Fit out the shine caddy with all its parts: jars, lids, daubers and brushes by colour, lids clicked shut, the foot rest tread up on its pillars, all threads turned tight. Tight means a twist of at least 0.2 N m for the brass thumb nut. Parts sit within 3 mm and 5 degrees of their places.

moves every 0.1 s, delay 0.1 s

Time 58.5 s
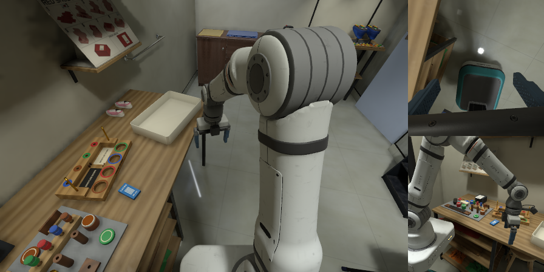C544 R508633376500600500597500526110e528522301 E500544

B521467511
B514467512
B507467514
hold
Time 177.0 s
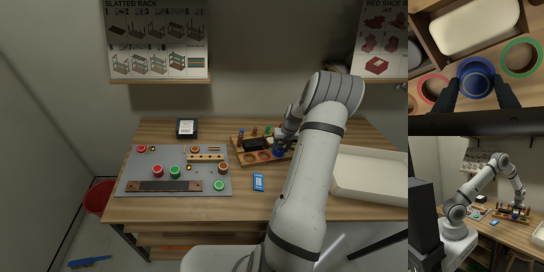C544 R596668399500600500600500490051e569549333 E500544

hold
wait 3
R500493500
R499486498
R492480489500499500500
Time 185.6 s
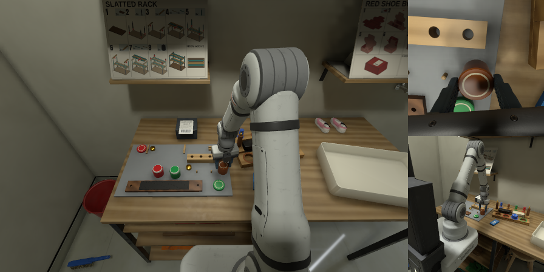C544 R523670375500600500599500517051e530534324 E500544

R500503499
R502495500
R509485504
R520474509500502500500
R532475514500504500500
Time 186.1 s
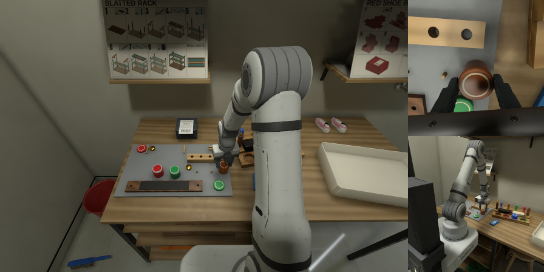C544 R524667375500600499599500517051e531533321 E500544

R540480519500505500500
R544486521500505500500
R545488521500506500500
R542491519500506499500
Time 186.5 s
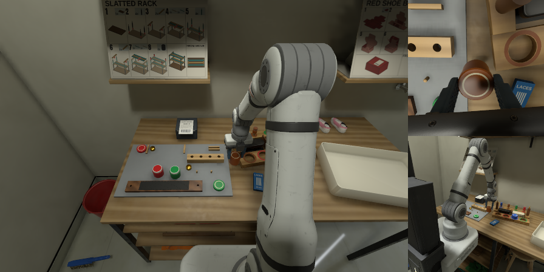C544 R539659382500600499599500511051e539531320 E500544

R538494518500505499500
R531501515
R523506511501502500500
R513510506
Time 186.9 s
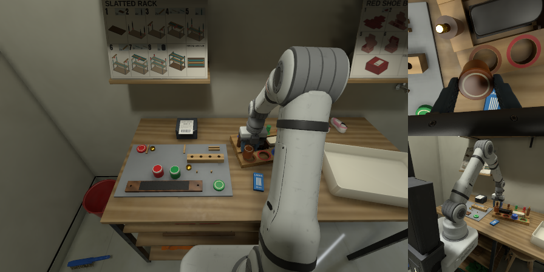C544 R554657389500600499600500504051e546534323 E500544

R505509502
R501506500
hold
hold
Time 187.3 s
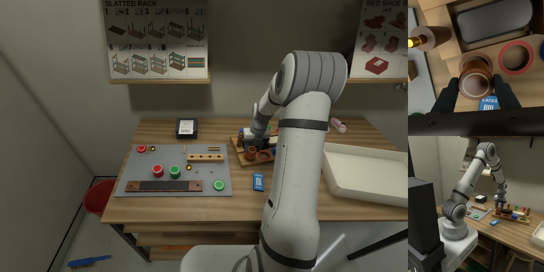C544 R558660391500600499600500503051e548536326 E500544

hold
R500506500
R500513500
R500517500
R500515500
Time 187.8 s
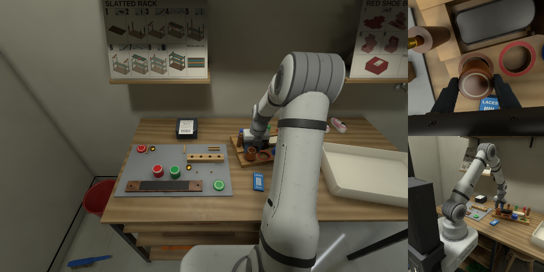C544 R558663391500600499600500503051e548537327 E500544

R500512500
R500508500
R500504500
hold
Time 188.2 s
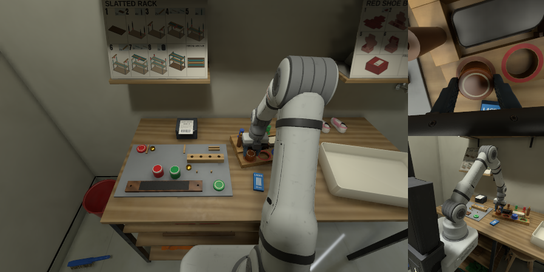C544 R558668391500600499600500503051e549540330 E500544

R500500499
hold
hold
R500500500500500500510
hold
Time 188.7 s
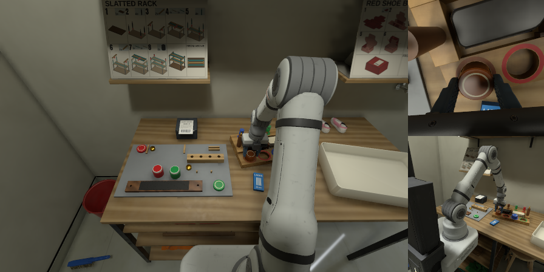C544 R558669391500600500600500503051e549540330 E500544

hold
hold
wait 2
R500493500
R498487498
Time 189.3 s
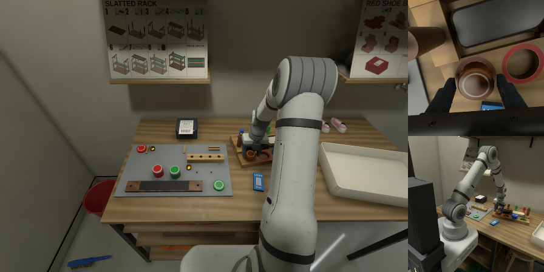C544 R558669391500600500600500503061e549540330 E500544

R491480491
R481480482500498500505
R470485474500496500500
R463494467500495500500
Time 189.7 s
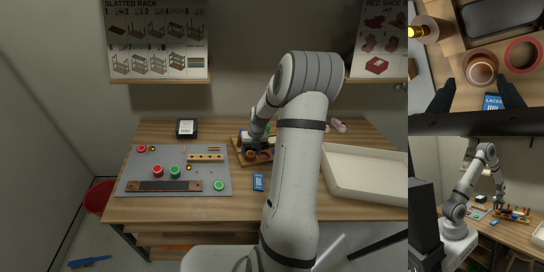C544 R554662388500600500600500504063e546535325 E500544

R460500465500495500500
R460502464499494500500
R460502464499494500500
R460502464500494500500
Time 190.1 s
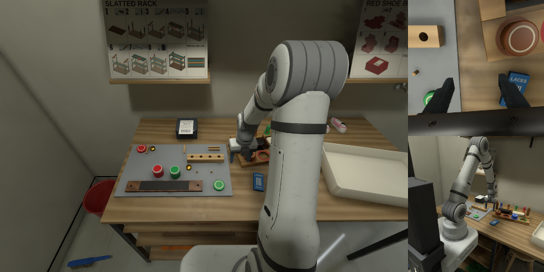C544 R539661374501600500599499512066e539529317 E500544

R462503466500495501500
R465505468499495501500
R472508475499496501500
R478511481
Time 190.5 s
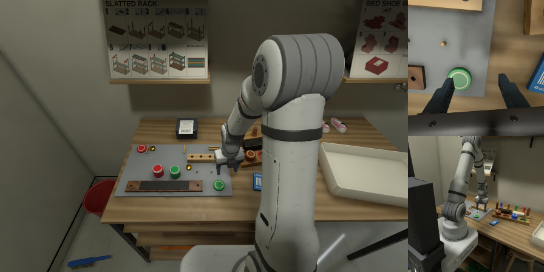C544 R524662360500600500598500519066e531526310 E500544

R487512488500499500500
R493512494
R498507499
hold
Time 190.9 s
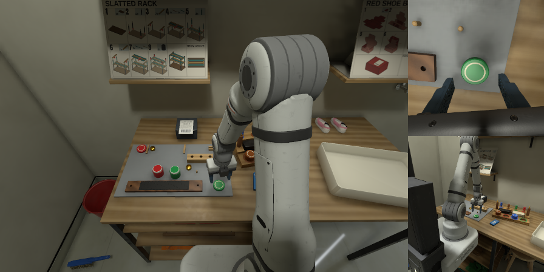C544 R517667354501600500598499521066e528526311 E500544

hold
hold
R500508499
R500517499
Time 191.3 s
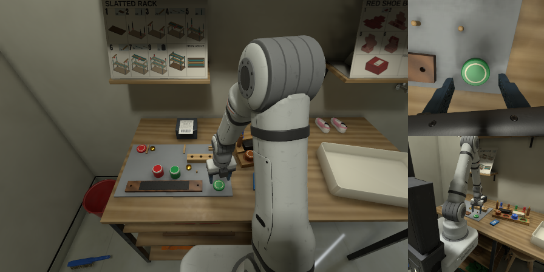C544 R517667354500600500598500521066e527527312 E500544

R500522499
R500521500
R500516499
R500511500
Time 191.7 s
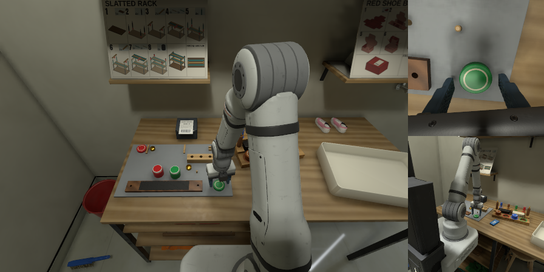C544 R517675354500600499598500521066e526531318 E500544

R500505500
R500502500
hold
R500500500500500500474
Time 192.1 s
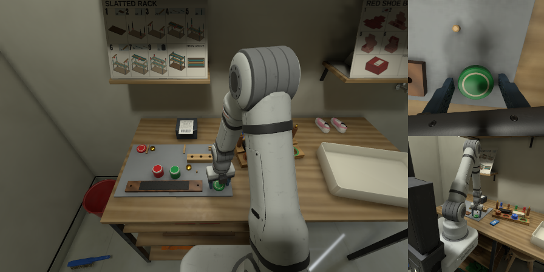C544 R517678354500600500598500521066e525533321 E500544

R500499500
hold
hold
hold
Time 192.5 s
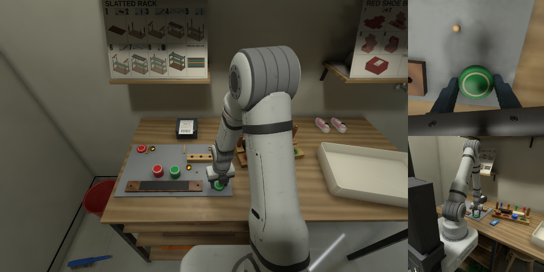C544 R517678354500600499598500521051e525533321 E500544

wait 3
R497491501
R492482502500499500500
R477476507500498500500
R463477512500497500500
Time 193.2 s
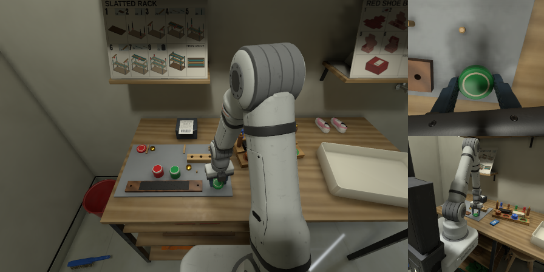C544 R515673355501600500598500522051e525531318 E500544

R451480516500495500500
R446483517500494501500
R445484517500493501500
R445485518500493501500
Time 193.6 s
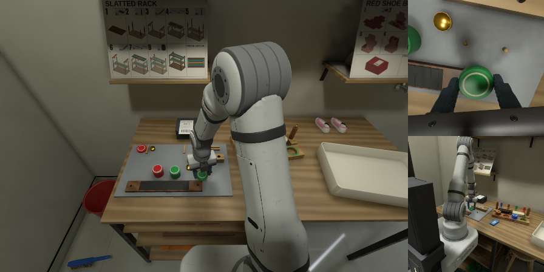C544 R496666361501600500596500529051e518530313 E500544

R446485517500494500500
R448486516500495500500
R455490514500496500500
R464495512500497501500
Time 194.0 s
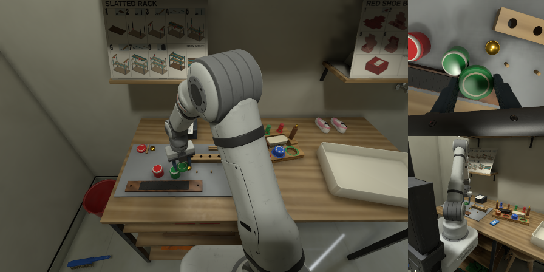C544 R474660368501600500593499537051e508533314 E500544

R478502507500498501500
R489507503
R497507501
hold
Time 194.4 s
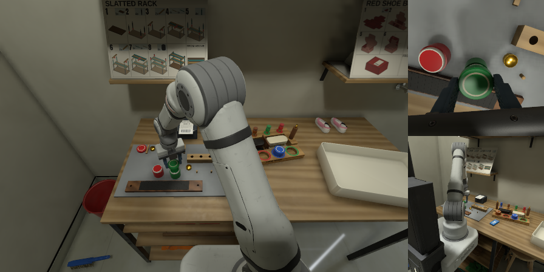C544 R466661370501600500592500539051e503536316 E500544

hold
hold
hold
R501505497
R502511494
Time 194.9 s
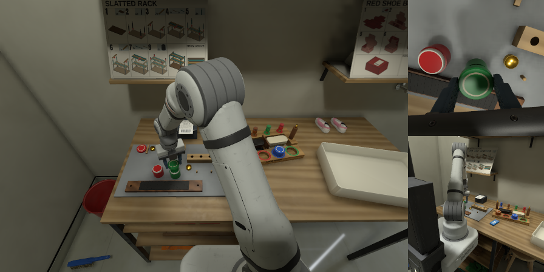C544 R466661370500600500592500539051e503537316 E500544

R502515494
R501515498
R501514499
R500512500
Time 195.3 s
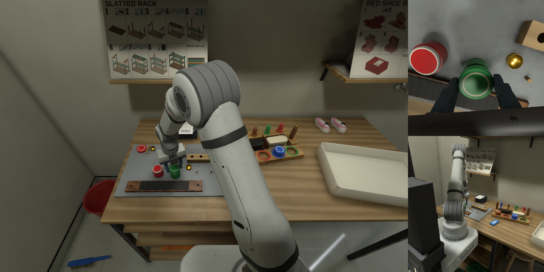C544 R467667369500600500592500539051e502538318 E500544

R500510500
R500510500
R500512500
R500512500
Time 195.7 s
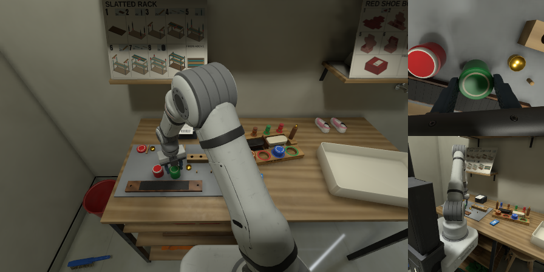C544 R466669369500600500592500539051e500540320 E500544

R500513500
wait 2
R500505500
R502495500
R511480502
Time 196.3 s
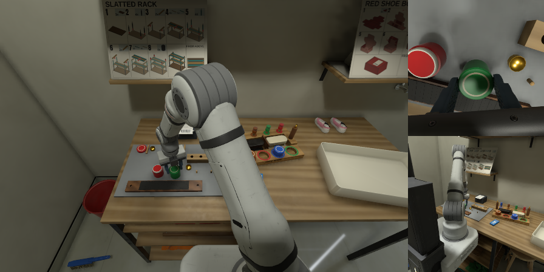C544 R466669369500600500592500539051e500540319 E500544

R522465504500502500500
R537465508500504500500
R548474511500505500500
R556485513499506500500
